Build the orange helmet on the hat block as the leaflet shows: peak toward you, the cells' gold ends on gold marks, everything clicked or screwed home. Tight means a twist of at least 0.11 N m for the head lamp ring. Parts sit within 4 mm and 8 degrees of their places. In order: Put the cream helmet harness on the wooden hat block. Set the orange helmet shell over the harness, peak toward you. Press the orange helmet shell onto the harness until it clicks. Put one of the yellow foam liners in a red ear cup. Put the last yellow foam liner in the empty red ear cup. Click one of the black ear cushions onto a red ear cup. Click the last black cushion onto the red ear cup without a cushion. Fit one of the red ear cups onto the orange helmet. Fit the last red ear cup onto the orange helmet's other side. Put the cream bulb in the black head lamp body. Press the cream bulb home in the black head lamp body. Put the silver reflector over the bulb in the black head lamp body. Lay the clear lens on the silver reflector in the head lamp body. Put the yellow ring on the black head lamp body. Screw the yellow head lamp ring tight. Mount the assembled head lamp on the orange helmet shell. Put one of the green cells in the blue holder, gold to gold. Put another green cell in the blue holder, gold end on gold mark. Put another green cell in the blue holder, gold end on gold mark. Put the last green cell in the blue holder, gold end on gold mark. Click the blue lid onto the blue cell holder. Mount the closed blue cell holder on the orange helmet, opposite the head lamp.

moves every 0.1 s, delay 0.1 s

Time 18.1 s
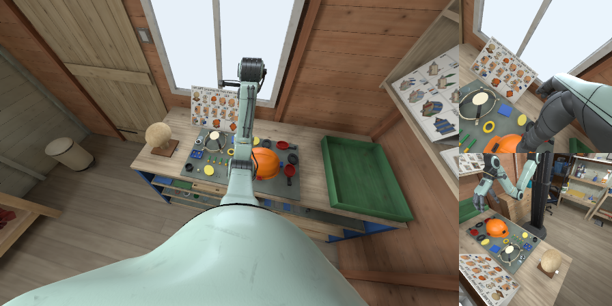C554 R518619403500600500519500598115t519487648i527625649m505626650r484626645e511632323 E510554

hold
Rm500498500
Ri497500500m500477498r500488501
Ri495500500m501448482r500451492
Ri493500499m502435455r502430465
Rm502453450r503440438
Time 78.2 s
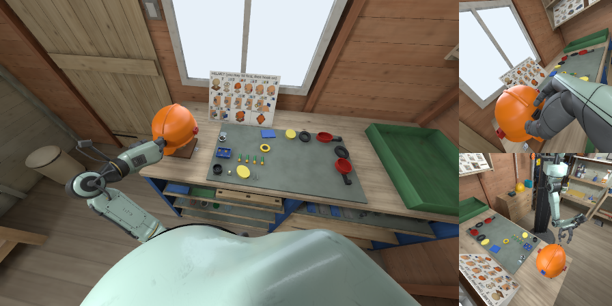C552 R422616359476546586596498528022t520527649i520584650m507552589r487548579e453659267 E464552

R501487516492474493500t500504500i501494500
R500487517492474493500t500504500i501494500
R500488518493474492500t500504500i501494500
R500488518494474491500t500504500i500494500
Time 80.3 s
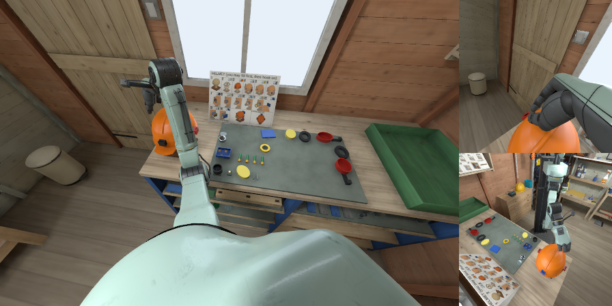C552 R418598386459591498464486592000t519544648i522568650m508552589r487548580e468628322 E464552

hold
R499501500
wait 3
R500498500
R500492500e500492500
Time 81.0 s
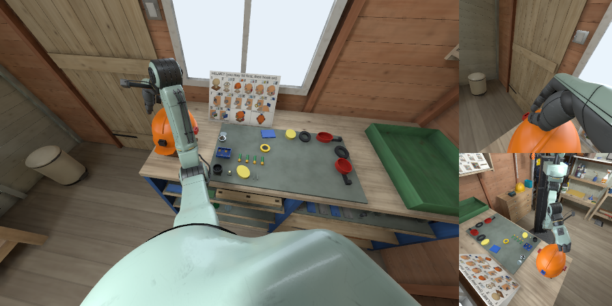C552 R418599386459591498464486592000t519544648i522568650m508552589r487548580e468628322 E464552

R500485500e500484499
R500478500e499478500
R500474499e499475502
R500474500e499475502
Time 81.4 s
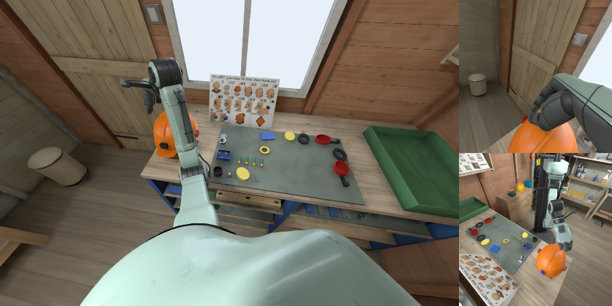C552 R418598386459591498465486592000t519544648i522568650m508552589r487548580e468627322 E464552

R500477500e499477501
R500479500e500479500
R500479500e500479500
R500480500e500479500
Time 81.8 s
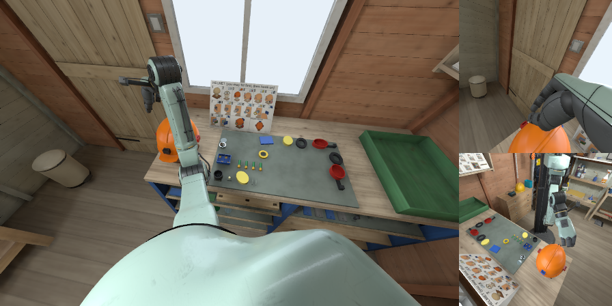C552 R418597386459591498465486592000t519544648i522568650m508552589r487548580e468627323 E464552

R500482500e500481499
R500487500e501486497
hold
hold
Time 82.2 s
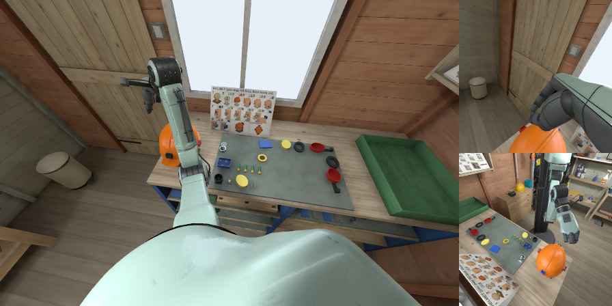C552 R418598386459591498464486592000t520544648i522568650m508552589r487548580e468627322 E464552

hold
hold
hold
R502501501500498499500
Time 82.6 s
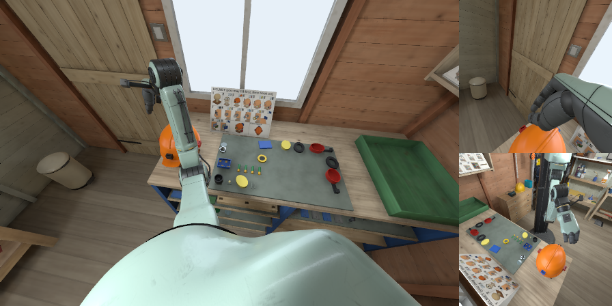C552 R418598386459591498465486592000t520544648i522568650m508552589r487548580e468628322 E464552

R503504503501494498500
R506509505503488496500
R510513508505483495500
R512516510507479494500
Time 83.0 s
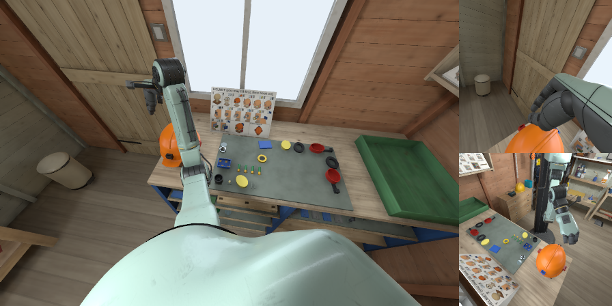C552 R420601387463593496455485588000t520544648i522568650m508552589r487548580e470627323 E464552

R513518510508475494500
R513519510509474494500
R513520510509475495500
R513522509510475496500
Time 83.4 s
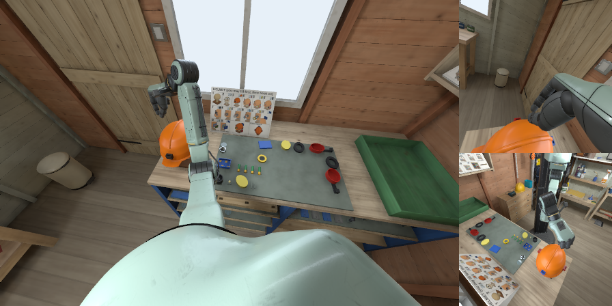C552 R426609392474596496425482564000t520544648i522568650m508552589r487548580e476626325 E464552

R512522508510475497500
R510521507508479498500
R508518505507484499500
R505514502505489500500
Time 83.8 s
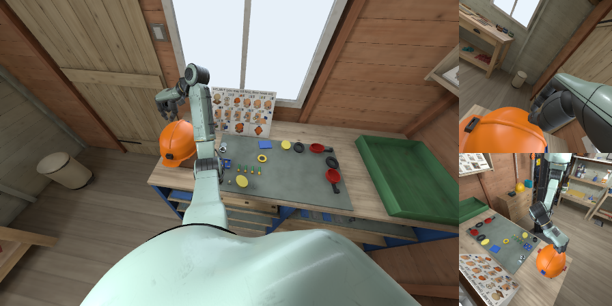C552 R431619396479598501407480530000t520544648i522568650m508552589r487548580e481625326 E464552

R502509501502494500500
R500504500
R500501500
hold
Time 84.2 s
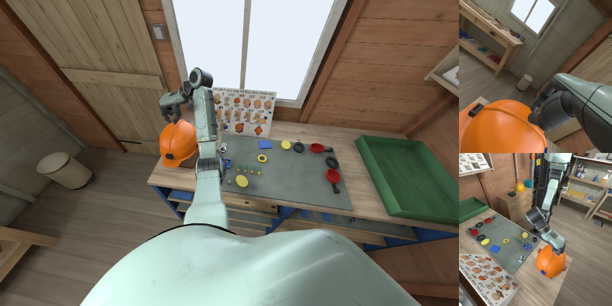C552 R432623396479598503404479518000t520544648i522568650m508552589r487548580e482625326 E464552

hold
hold
R500505500501500500500
R501510500
R501514499500499499500
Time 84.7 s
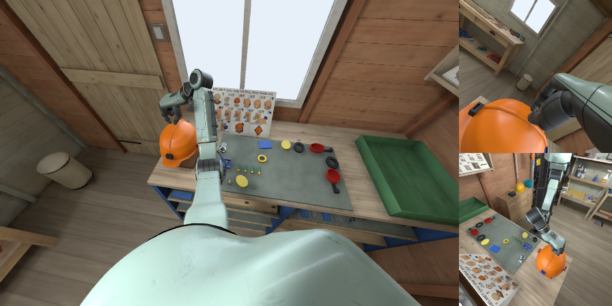C552 R433625396479598504404479518000t520544648i522568650m508552589r487548580e482626326 E464552

R502514500
R502513500
R502511500501500500500
R501513499
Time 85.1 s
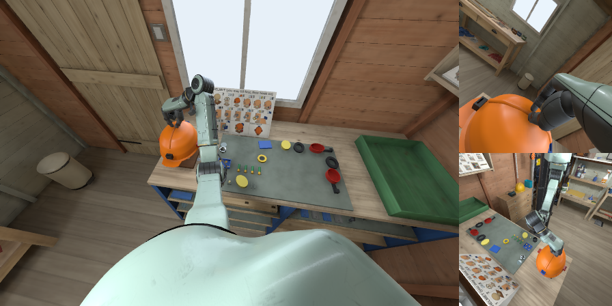C551 R434630397480598504404480517000t520546648i522568650m508552589r487548580e482629324 E464552

R500516500
R499518501499500500500t500494502
R498518501t500493503i500498499
R498518501t500491503
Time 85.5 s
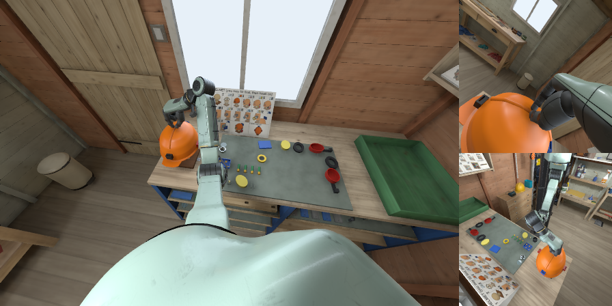C551 R434630397480598506404479517000t519550646i522570651m508552589r487548580e483630324 E464552

Rt500489504i500496499
Rt500487504
Rt501494502i501494498r500500499
Rt501499500i501492497m500500497r500500497
Rm500499496r500500496
R497517501
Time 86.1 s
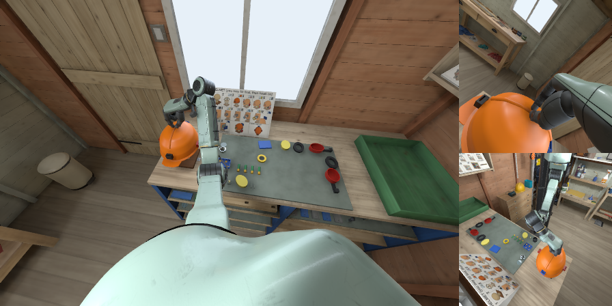C551 R434630397480598506404479517000t519551646i521570650m508552589r487549579e483630324 E464552

R496512501m500500497r500501497
R495506502
R494496502
R494487501
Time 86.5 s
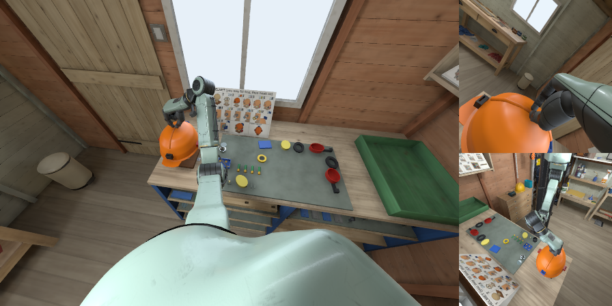C551 R434630397480598505404480517000t520550647i522568650m508552584r486549575e483629324 E464552

R497481500t500502500i500496499
R500483499t501503499i501496499
R502490499t500497501i500503501m500500505r500499505
Rt501505498i501495498m500500503r500499503
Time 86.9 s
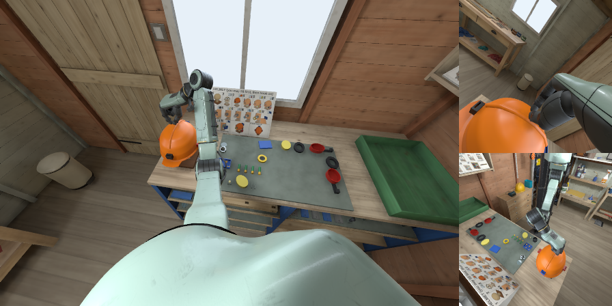C552 R433624396480598504404480517000t520549647i522565649m508552584r486550574e482626326 E464552

Rt499496501i499503501m500501505r500499504
R499501500r500500502
hold
Rt500498501
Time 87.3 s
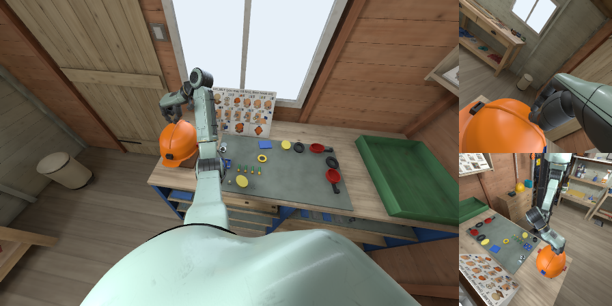C552 R433623396480598504404480517000t520546648i522567650m508553589r487548579e482626326 E464552

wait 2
Rt500499500i500503501
Rt500487503i500517504m499501513
Rt499467503i503537503m498517540
Rt500452500i504546499m499543555
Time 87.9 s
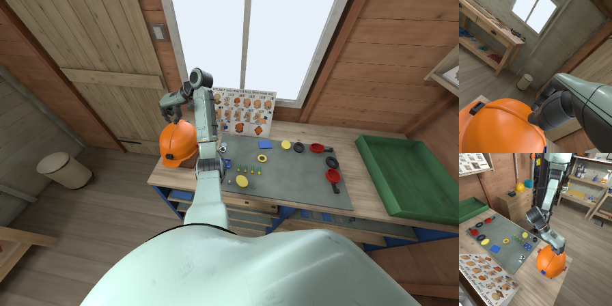C552 R433623396480598504404480517002t519542649i521573652m508553593r487549580e482626326 E464552

R499500500t501456496i508538496m501568543
Ri507523496m502550520
Rm501530502
Rt500496499m501512500
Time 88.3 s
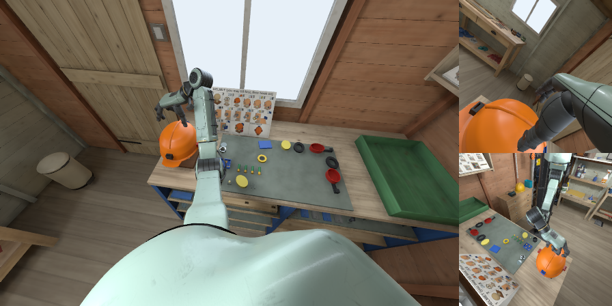C552 R433623396480598504404480517108t520491648i529622650m508614650r487549580e482626326 E464552

hold
Rm500504500
R501500500t500506501i500499500m500498500
R504498504500503500500t500510501i500496500m500494500
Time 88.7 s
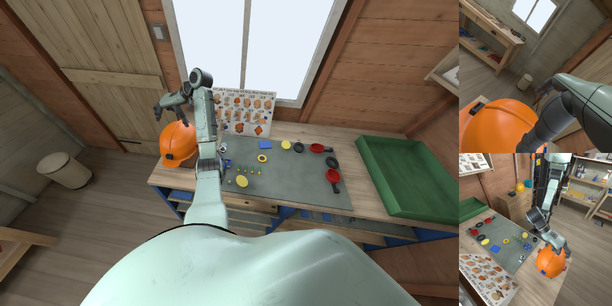C552 R433623396480598504404480517115t520487647i530623650m508625650r487549580e482626326 E464552

R508496509500507500500t500512501i500493500m500491500
R517495517499513499500t500511500i501493499m500490500
R527496524499519498500t500511500m500490500
R537498527500524498500t499511500i500495499m500489500
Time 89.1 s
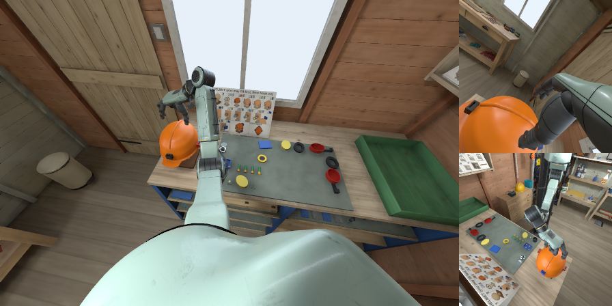C552 R437622401481598506406480528096t520500649i530614651m508616650r487549580e484625327 E464552

R545501525500528498500t500507500i500493500m500489500
R550505515499530498500t500506500i500491500m500490500
R551509503499530498500i500491500m500495500
R550513490498530497500i500497500m500497500
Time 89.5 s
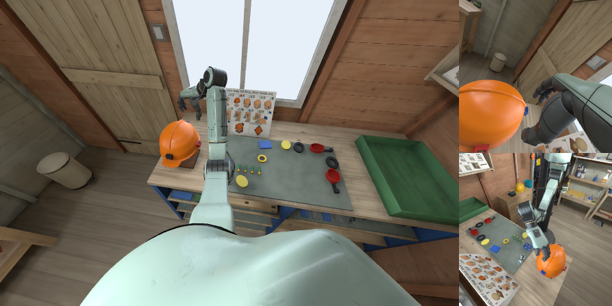C552 R456622410487599510425484564075t520510649i531605650m508603650r487549580e490628325 E464552

R549515478498529497500t500499500i500501500
R545516469498529498500t500506500i500499500m500496500r500500499
R542517463498530498500t500501500i500500499m500499500r500499500
R539518459497530498500t500502500m500499500r500499500
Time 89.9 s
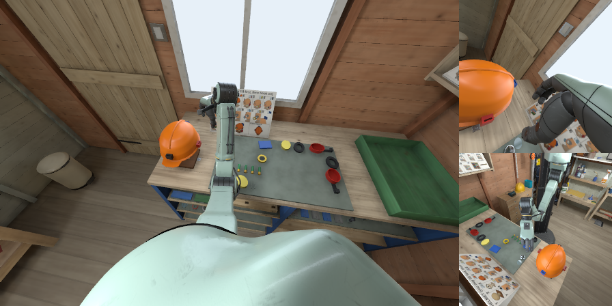C552 R478629402494599512460487591070t520513649i531602650m508600650r487549580e495641314 E464552

R536519458496530499500t500497500i500499500m500501500r500500501
R534521458496529499500t500498500
R533523457496529499500
R532525456496529499500i500499500
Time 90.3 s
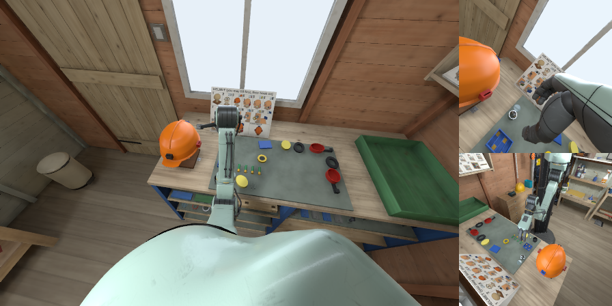C552 R495637383499600509504491599068t520513649i531601650m508599650r487548580e495653299 E464552

R531528457496530500500
R528532459496530500500
R526536462496529500500
R522541468497529500500
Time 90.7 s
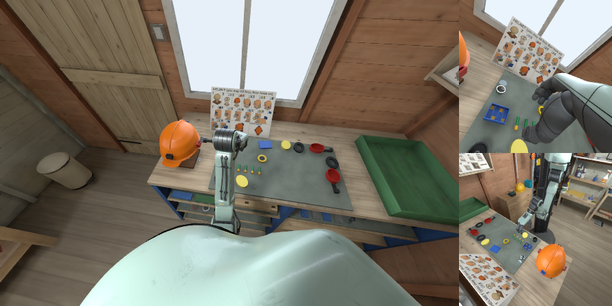C552 R508649364501600505548495588068t520513649i531600650m508599650r487548580e494662282 E464552

R518545473497528500500
R513544480497524501500
R509539487498519500500
R504529493499512500500
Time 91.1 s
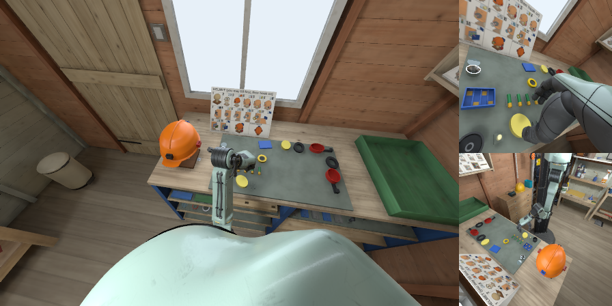C552 R516668352500600501579500561068t520513649i531600650m508599650r487548580e492667265 E464552

R501518497500506500500
R500508499
hold
hold
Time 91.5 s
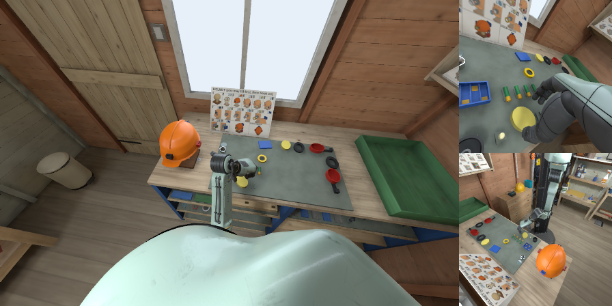C552 R517677350500600500586500551068t520513649i531600650m508599650r487548580e492668260 E464552

hold
R500500500
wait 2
R500505500
R501511500499501500500
R501517500
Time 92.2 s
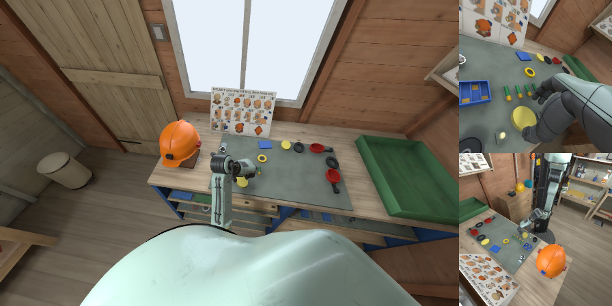C552 R517678350500600500586500551068t520513649i531600650m508599650r487548580e492669260 E464552

R500522500500500500500
R500521500
R500515500
R500509500
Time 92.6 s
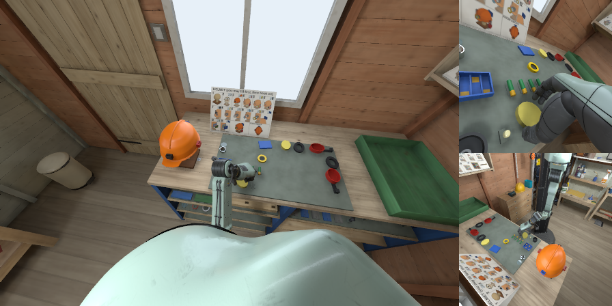C552 R517687350500600499586500551068t520513649i531600650m508599650r487548580e491669256 E464552

R500506500
hold
hold
Rt500502500i500498500m500498500
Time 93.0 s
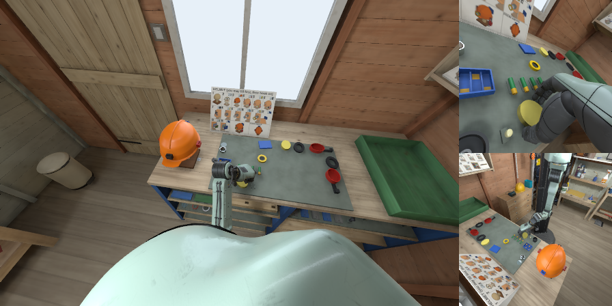C552 R517689350500600500586500551068t520513649i531600650m508599650r487548580e491669254 E464552

R500500500t500505500i500495500m500495500
Ri500495500m500495500
Rt500505500i500495500m500495500
Rt500504500i500495500m500496500
Rt499500500i500499500m500499500
Rt500504500i500499500m500498500r500500498
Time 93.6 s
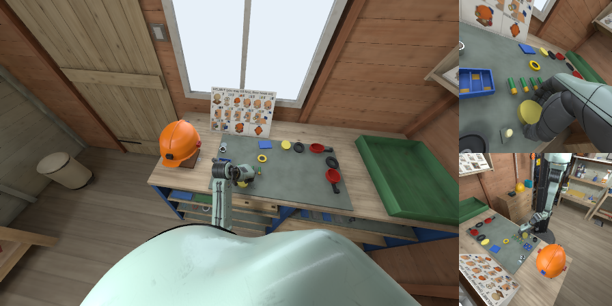C552 R517689350500600500586500551056t520518649i531593650m508593650r487548580e491669254 E464552

Rt500508499i500498500m500496499r500500496
Rt501510499i500496500
Rm500495499r500500496
Rt501510499i499494499m500493499r500500497
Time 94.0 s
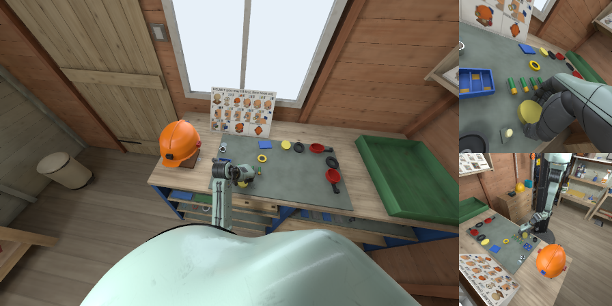C552 R517689350500600500586500551053t520520649i531592650m508593650r487548577e491669254 E464552

Ri499494499r500500497
Rt500508499r500501497
Rt500505499i500497500m500497499r500501497
R500496500t500504500i500499500r500501497
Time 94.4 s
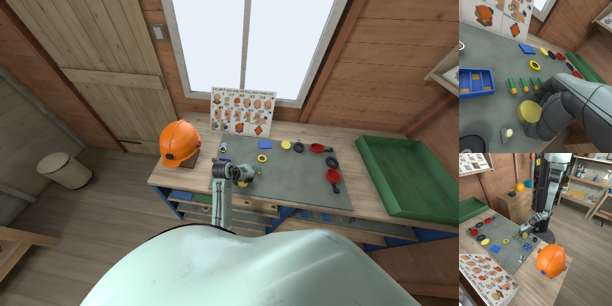C552 R517689350500600500586500551050t520521649i530590650m508590650r487549573e491669254 E464552

R502491500t500502500m500499500r500501499
R511485500500502500500r500500501
R521480501500504500500t500501500r500500503
R535477503500506500500i501500500m500499500r500499504
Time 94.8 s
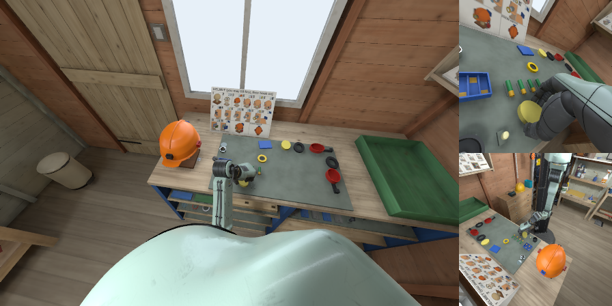C552 R520685350500600500587500550050t520521649i530590650m508590650r487550571e492669256 E464552

R547478503499508500500
R557482503499509500500t500501500r500499503
R563486504500510499500i499500500
R565489503500510499500r500500502
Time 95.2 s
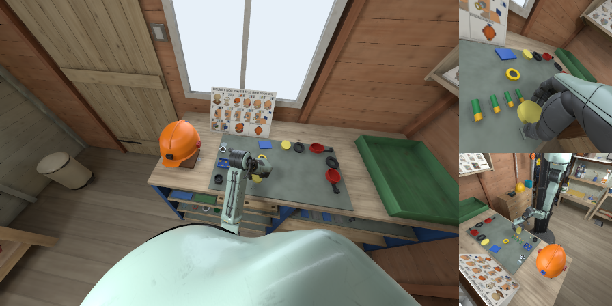C552 R539676351499600499592501540051t520521649i531590650m508590650r487549575e497667267 E464552

R565491503500510499500t500501500
R565492504500510499500r500500501
R565493504500510498500r500500501
R566495504500510498500t500501500
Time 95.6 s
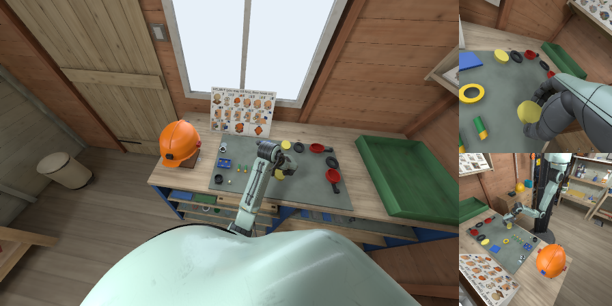C552 R568672352499600499597502525052t520520649i530591650m508590650r487549577e509662277 E464552

R566496504501510499500
R566496503501511499500
R565497503500510498500
R565499504500510498500
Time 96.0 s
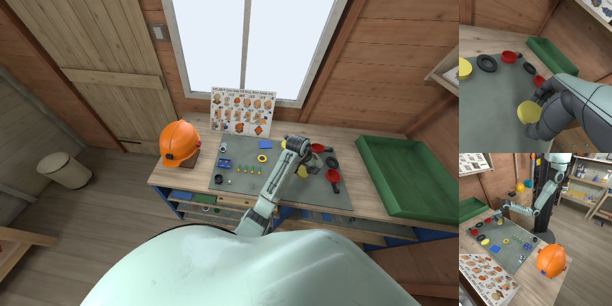C552 R598670353498600499600502510052t520520649i530591650m508590650r487549578e524654286 E464552

R564501504501510498500
R558503504501509498500
R552505504501508499500
R545508503501507499500
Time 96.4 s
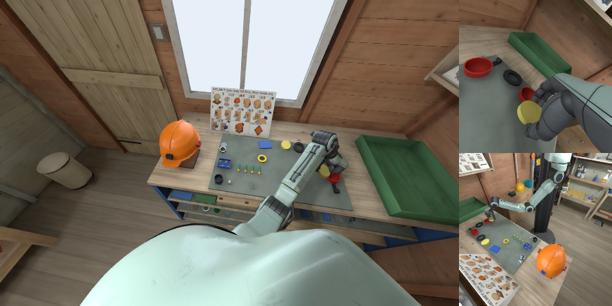C552 R625670354499600499600501495052t520520649i530591650m508590650r487549578e540642293 E464552

R539512502501506498500
R529513502501505498500
R516511502500503498500
R506508501
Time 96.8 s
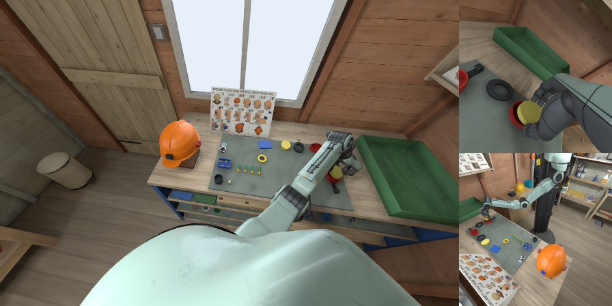C552 R643675355499600500599501485052t520520649i530591650m508590650r487549578e550630297 E464552

hold
hold
hold
hold
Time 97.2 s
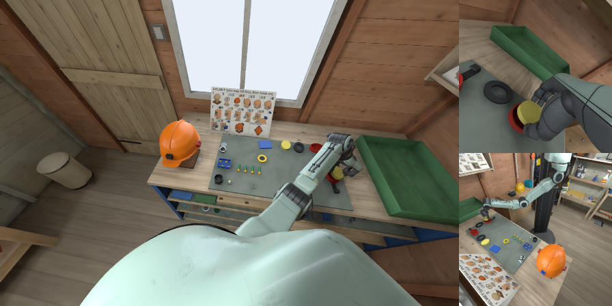C552 R645677355500600499599500484052t520520649i530591650m508590650r487549578e551629298 E464552

hold
R500502501498501501500
R500505502494501501500
R500507503492501501500
